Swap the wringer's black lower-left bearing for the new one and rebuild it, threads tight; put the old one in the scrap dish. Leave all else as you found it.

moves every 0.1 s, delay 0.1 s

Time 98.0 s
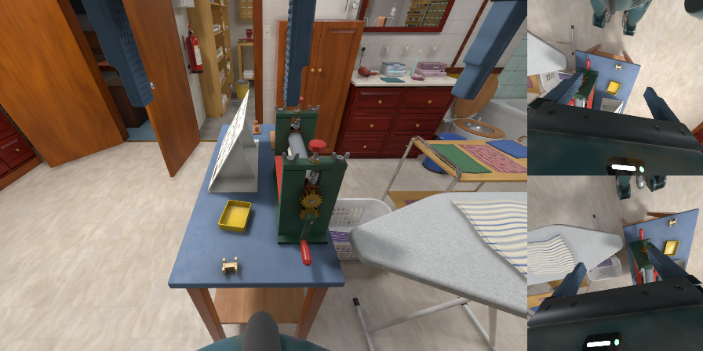C538 R566516301500600501400500500110e609484245 L492515290500600499400500500110e422476267

hold
R500498500 L500498500
R500492500e500492500 L500492500e500492500
R500483500e500483500 L500484500e500483500
R500477500e499478500 L500477500e500479500
R500476500e498478500 L500475500e501479500
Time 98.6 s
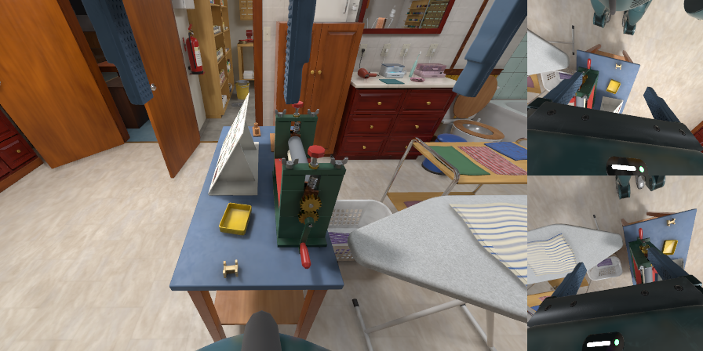C538 R566515302500600501400500500110e609484245 L492514290500600499400500500110e422476267

R500477500e499479500 L500477500e501479500
R500478500e500479500 L500479500e500479500
R500480500e500480500 L500480500e500479500
R500481500e500480500 L500480500e500480500
R500481500e501481500 L500481500e500480500
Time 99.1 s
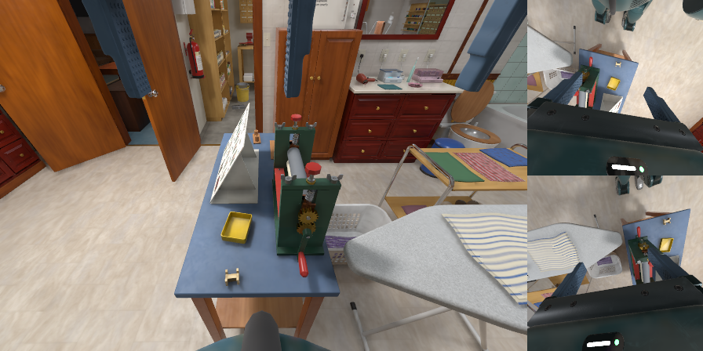C538 R566515302500600501400500500110e608485245 L492513291500600499400500500110e422477267

R500483500e502481500 L500484500e499480500
R500490500e503485500 L500490500e498484501
L500496500
hold
hold
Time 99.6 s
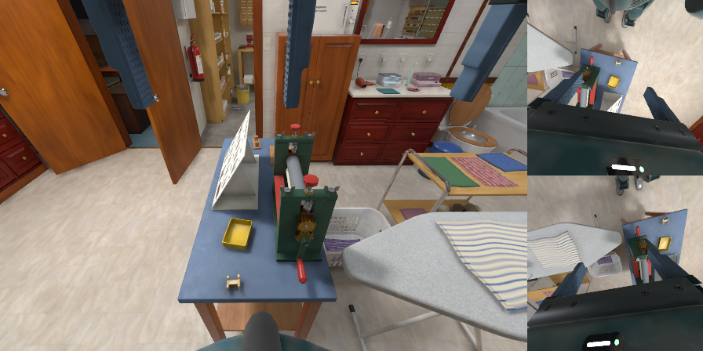C538 R566517302500600501400500500110e609485245 L492515290500600499400500500110e422476268

hold
L490504505500496500494
L479510513499492500484
L468515519498489500500
L462517523498487500487e473512499
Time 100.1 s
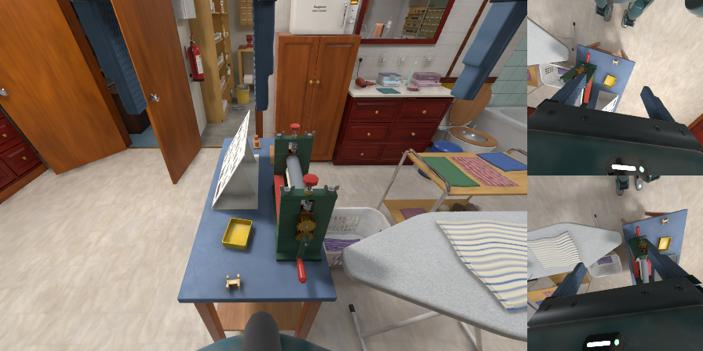C538 R566517302500600501400500500110e609484245 L483519296500600498401500489094e415479269

L460518524498486500500e473513497
L460518524499485500490e473515498
L460518524499485500500e475516499
L460519524498485500489e477516499
L460519524498486500500e479516499
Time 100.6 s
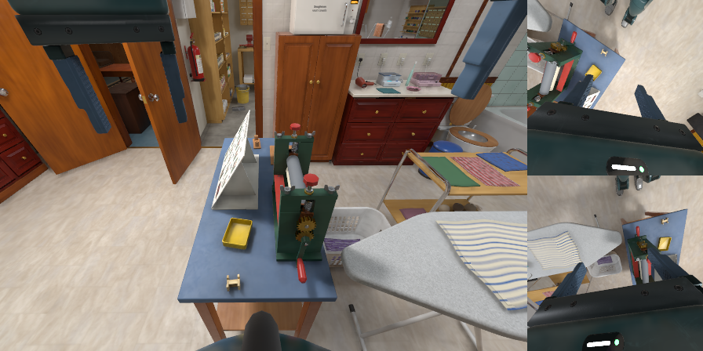C538 R566516301500600501400500500110e609484245 L459530311502600494409500459065e401487268

L460518524499486499489e480516499
L461518524499485499500e482515499
L460518524499485500489e485515500
L460518524499486500500e487515501
L460518525499486499489e489514501
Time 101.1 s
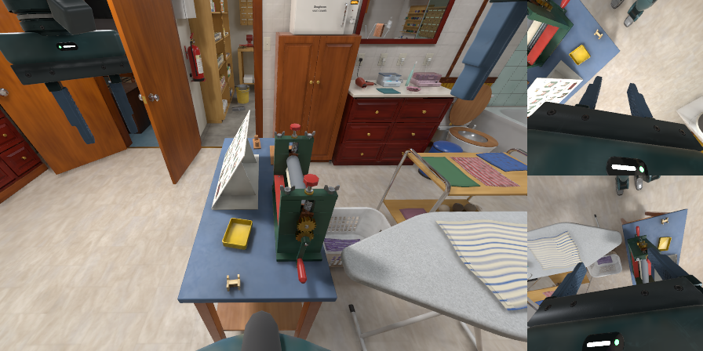C538 R566517302500600501400500500110e609484245 L439539323506600493422500437045e391496267

L461518524499485499500
L461519524499485500490
L461519524499486500500
L460518525499486499500e493519509
L460518525499485499500
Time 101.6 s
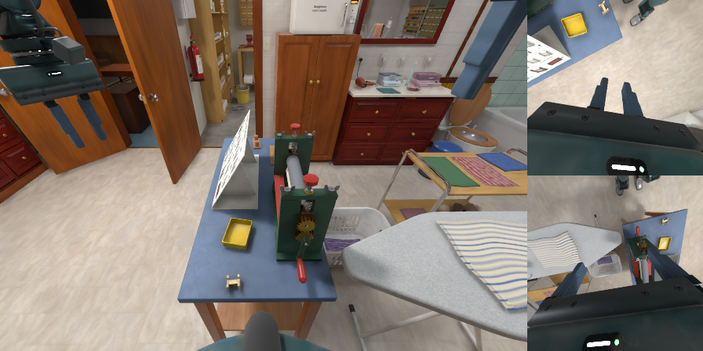C538 R566516302500600501400500500110e609484245 L415550338511599492445500416026e387505271

L460519524499485499500
L461518524500486499500
L461518525500486499500
L461518525500485499500
L463517524500486499500
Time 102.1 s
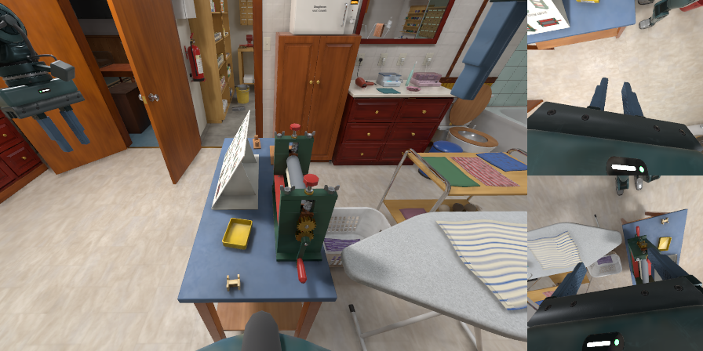C538 R566516302500600501400500500110e609484245 L395560351515599494468499405026e388513279

L469514521500488499500
L477510516500491500500
L488505509
L498501503501499500500
hold
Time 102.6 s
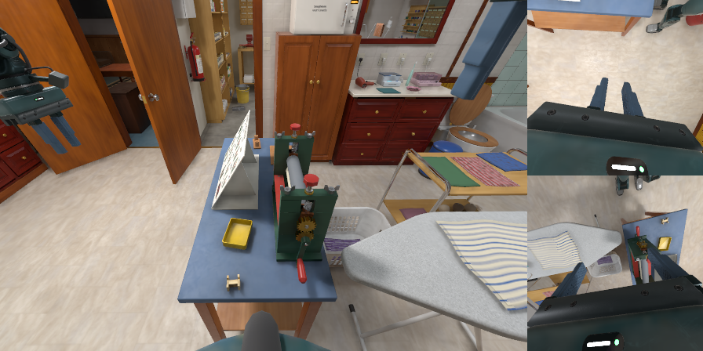C538 R566516301500600501400500500110e609484245 L385565358517598496482499402026e394519287

L500499500
hold
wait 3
B500501499
B499502496
B498504493
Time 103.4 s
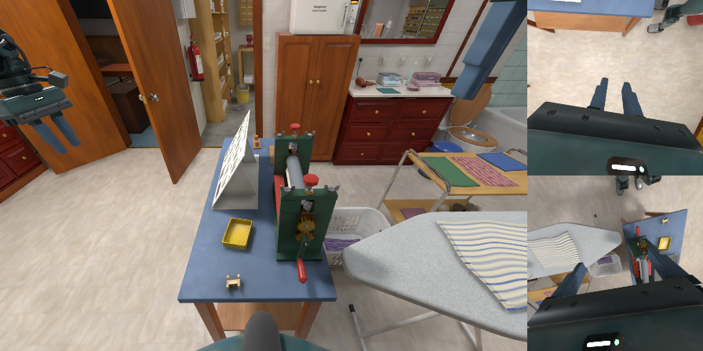C538 R566516302500600501400500500110e609484245 L385565358517598497482500402026e394519287

B497506491
B497508489
B496510486
B495512483
B495513480
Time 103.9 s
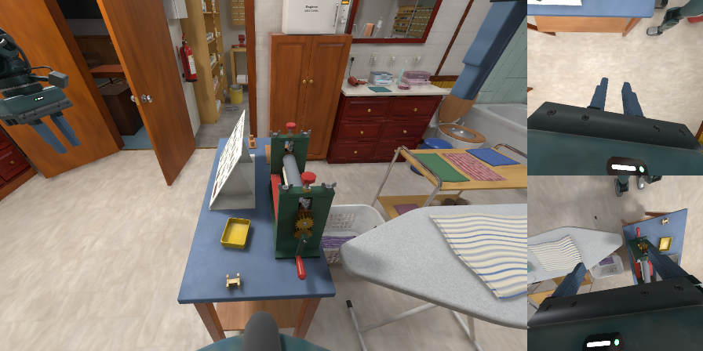C538 R566517302500600501400500500110e608484243 L385565358517598497482500402026e393519287

B494515478
B493517476
B493518473
B492519471
B492521469
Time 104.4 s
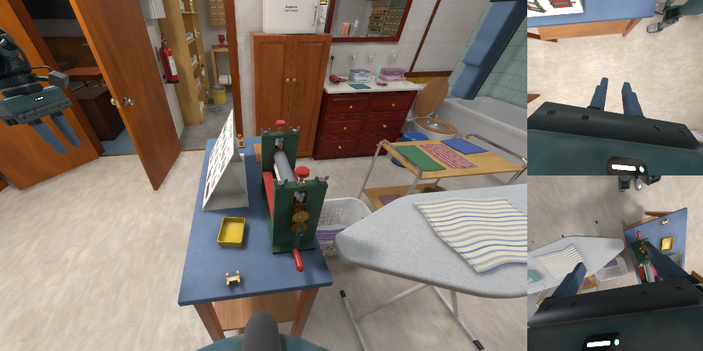C538 R566516302500600501400500500110e608484243 L385565358517598497482500402026e393519288

B491523467
B491524465
B490525462
B490527460
B489529458
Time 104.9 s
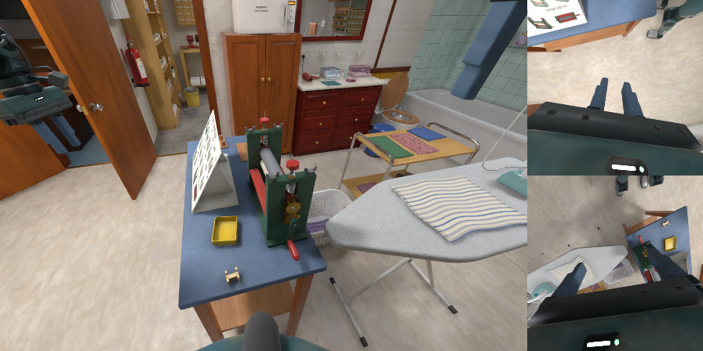C538 R566517302500600501400500500110e609484245 L385565358517598497482500402026e393519287

B488530457
B488530455
B488532453
B488533451
B487534450
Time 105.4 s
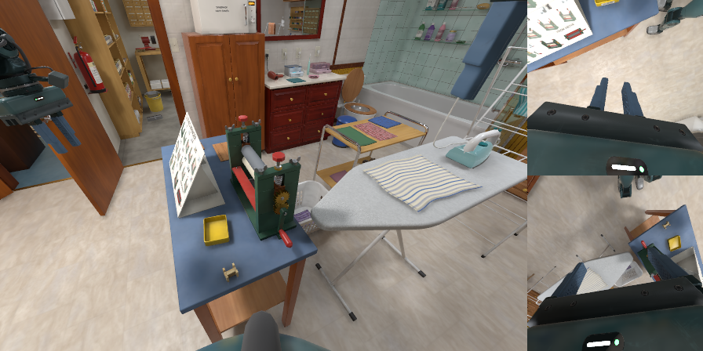C538 R566517302500600501400500500110e609485245 L385565358517598497482500402026e393519287

B487535448
B487536447
B486537446
B486538445
B486538444
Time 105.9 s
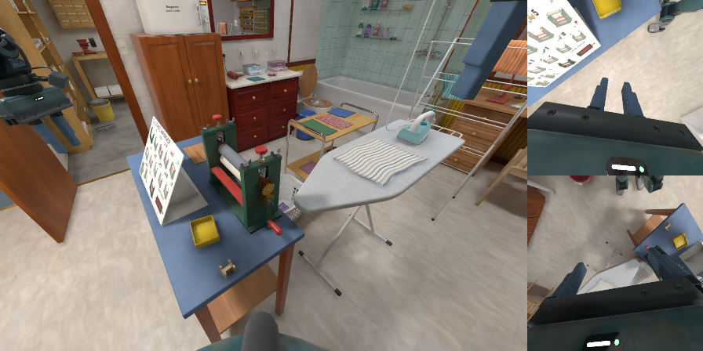C538 R566516302500600501400500500110e609485245 L385565358517598497482500402026e394519287

B486539443
B485540443
B485540442
B485540442
B485540440
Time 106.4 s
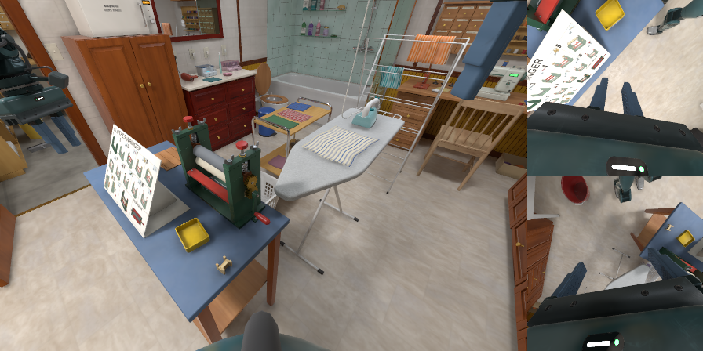C538 R566516302500600501400500500110e607485241 L385565358517598497482500402026e393519289

B486540441
B486541440
B485541440
B485541440
B485541440
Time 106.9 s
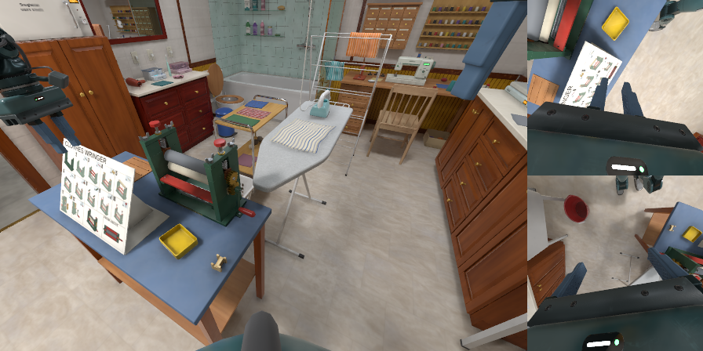C538 R566516302500600501400500500110e607484241 L385565358517598497482500402026e393519289

B485540441
B485540442
B485540442
B485540442
B486539442
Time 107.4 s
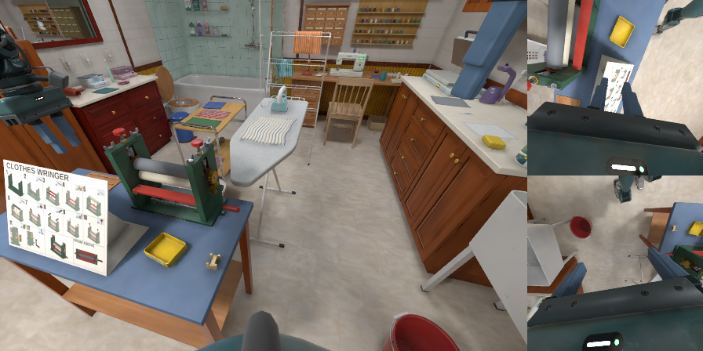C538 R566516302500600501400500500110e609485245 L385565358517598497482500402026e394519287

B486538444
B486537446
B486537446
B487536447
B487535449
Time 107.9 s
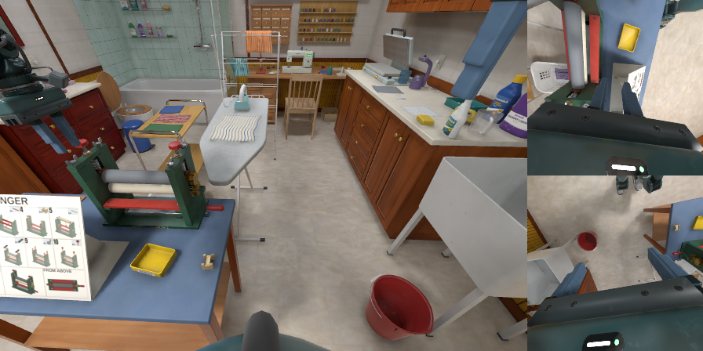C538 R566516302500600501400500500110e609485245 L385565358517598497482500402026e394519287

B487534450
B488533451
B488532453
B488531455
B488530456
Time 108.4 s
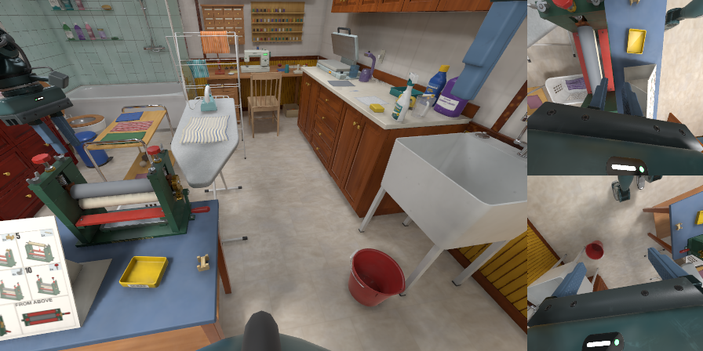C538 R566516301500600501400500500110e608484242 L385565358517598497482500402026e393519288

B489528459
B490527460
B490526462
B491524464
B491523467
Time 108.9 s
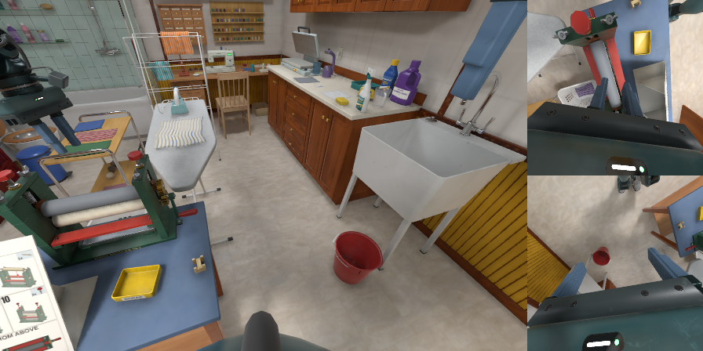C538 R566516302500600501400500500110e609484245 L385565358517598497482500402026e394519287

B492521469
B492520471
B493518473
B493516476
B494515478
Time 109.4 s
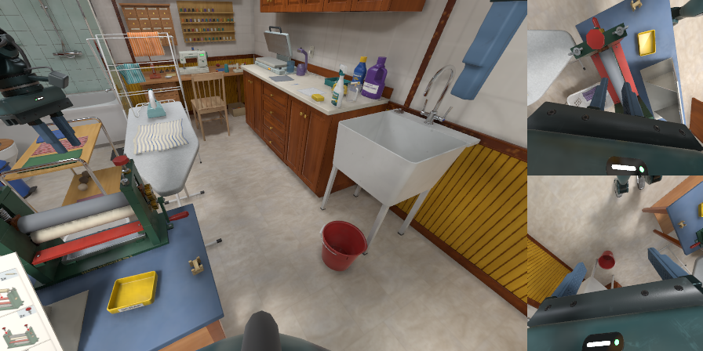C538 R566516302500600501400500500110e608484243 L385565358517598497482500402026e394519288

B495513481
B495511483
B496510485
B497508488
B497506491
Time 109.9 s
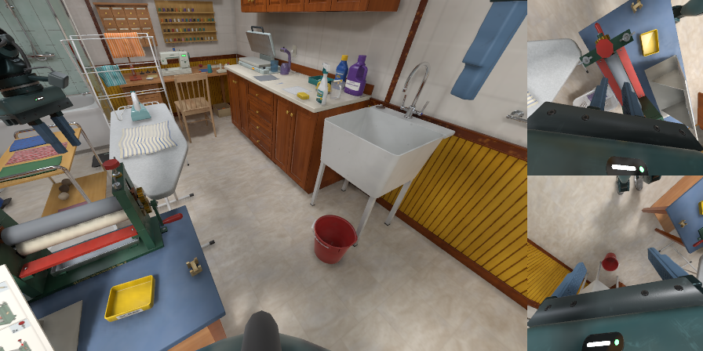C538 R566516302500600501400500500110e609484245 L385565358517598497482500402026e394519287

B498504494
B499503496
hold
B499502499
B497505498
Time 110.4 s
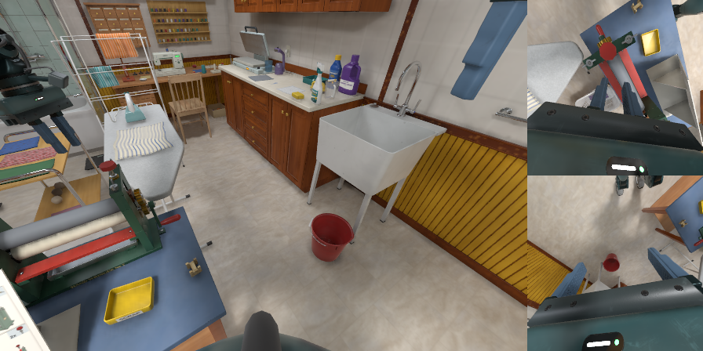C538 R566516302500600501400500500110e609484245 L385565358517598497482500402026e394519287

B494509497
R499499499 B492513495
B490517494
B488520492
B486523491
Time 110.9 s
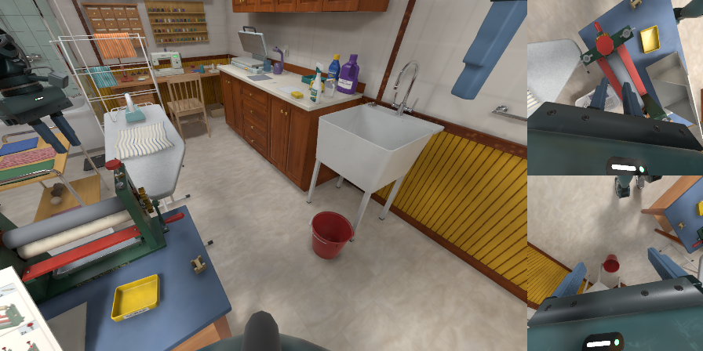C538 R566516302500600501400500500110e608484243 L385565358517598497482500402026e393519287

B485525490
B484528489
B482531488
B481533488
B480534487
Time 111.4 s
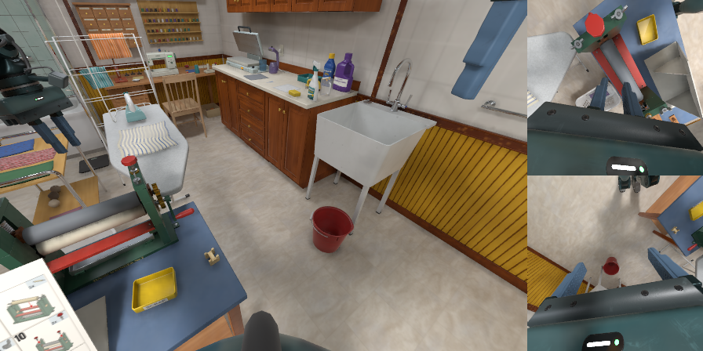C538 R566516302500600501400500500110e607484243 L385565358517598497482500402026e392519286

B479536486
B478537486
B478537485
B478538485
B478538485
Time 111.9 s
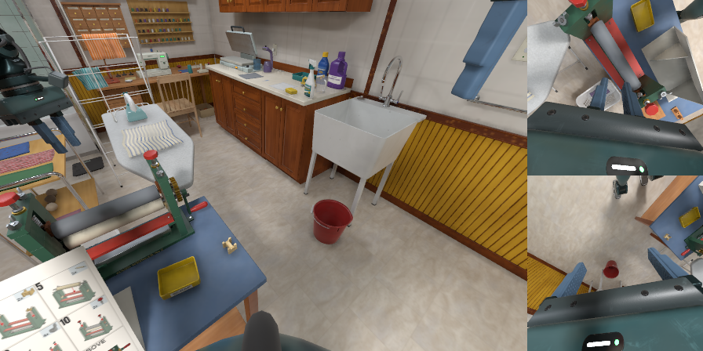C538 R566516302500600501400500500110e607484243 L385565358517598497482500402026e392519287

B478537486
B478537486
B479536486
B480534487
B481532488
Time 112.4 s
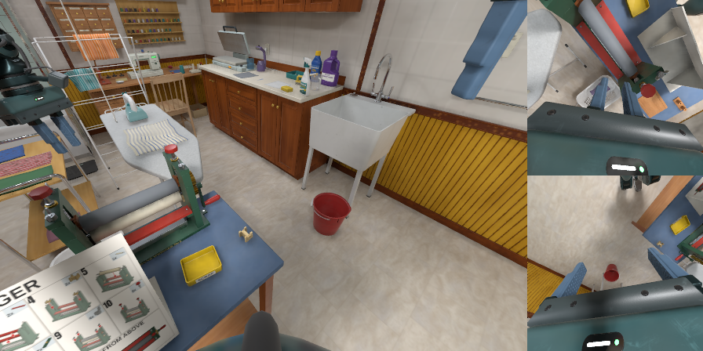C538 R566516302500600501400500500110e607484243 L385565358517598497482500402026e392519287

B482531488
B483528489
B485525490
B487523491
B489520492
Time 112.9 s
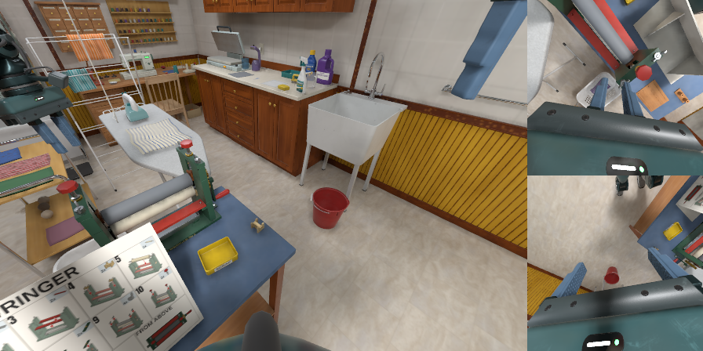C538 R566516302500600501400500500110e608484244 L385565358517598497482500402026e393519287

B490516494
B492512495
B495509496
B497505498
hold
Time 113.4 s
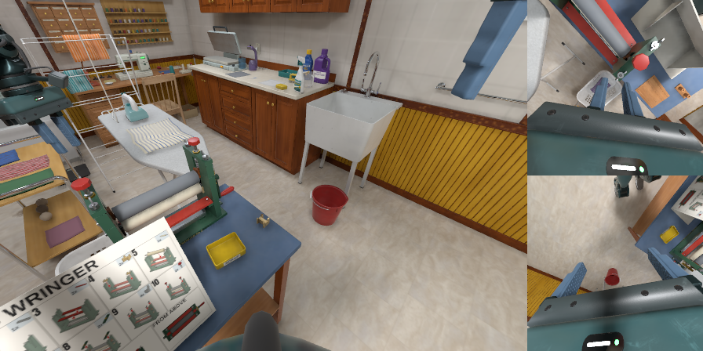C538 R566516302500600501400500500110e609484245 L385565358517598497482500402026e394519287

hold
L500501498500500501500
L499511491501500505500e482501484
L498520484502500509500e472503473
L498520483502500509500e476504474
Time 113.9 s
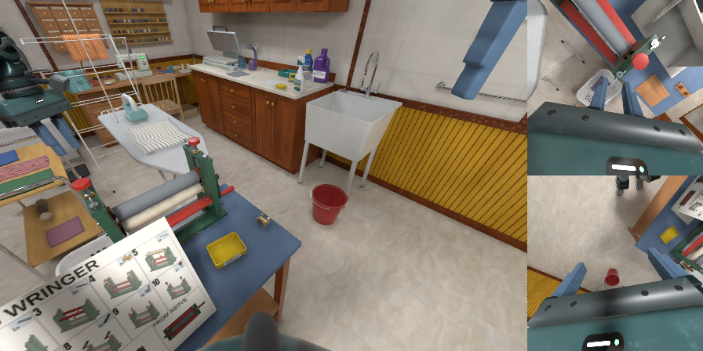C538 R566516302500600501400500500110e609484245 L384569354510600498482500402026e387519280

L499516485501499508500e483506481
L500512490501499506500
L500508494501500504500
L500504496
hold
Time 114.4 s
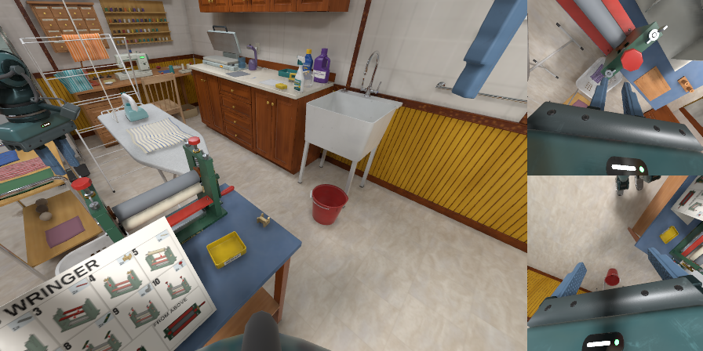C538 R566516302500600501400500500110e609484245 L384575349500600500482500402026e381521274

hold
hold
hold
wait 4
L500509507
L500519513500500499500
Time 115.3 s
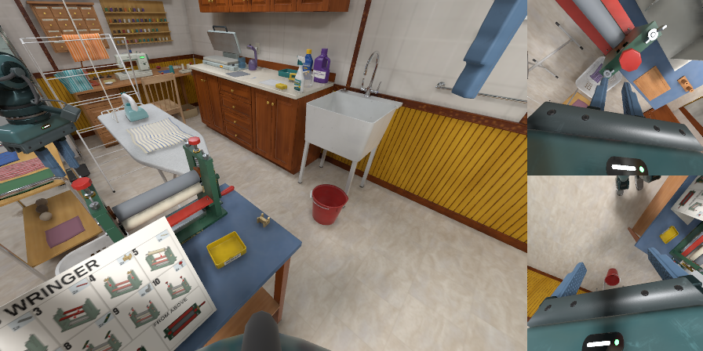C538 R566516302500600501400500500110e609484245 L384575349500600500482500402026e382521275

L500523511
L500522505501500499500
L500520501
L500518500500497500500
L500510501500478500500
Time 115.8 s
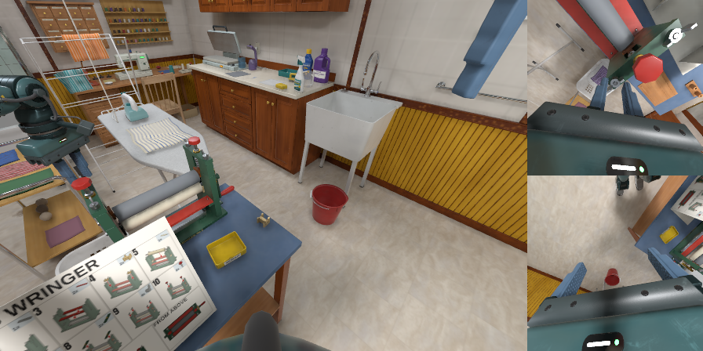C538 R566516302500600501400500500110e609484245 L384587353501600500483501401026e383526278

L500503501500458500500
L501500500501449500500
L501500500500447500500
L501500501500448500500
L500500501500450500500
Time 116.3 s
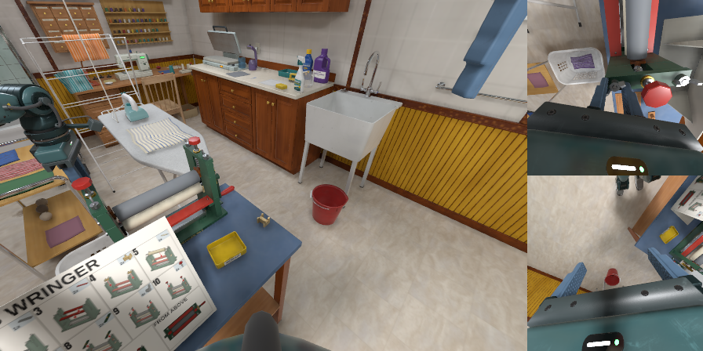C538 R566516302500600501400500500110e609484245 L384589353501600500568499427026e383526278

L500500500500454500500
L500500500500458500500
L500500500500461500500e498504499
L500500500500462500500
L500500499500458500500
